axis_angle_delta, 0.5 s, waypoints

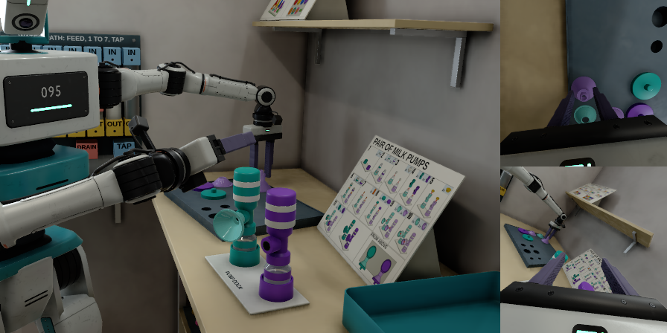R 490 114 310, 0 100 0, 86 0 50, 90. L 225 764 73, 0 0 -100, -39 -92 0, 47. Base. Camera 999 -733 529, -46 85 -25, 87 49 3

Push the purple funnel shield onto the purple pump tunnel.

right position: 0.0 0.0 0.0; gripper: 9.0
left position: 0.0 0.0 -0.1; gripper: 2.0
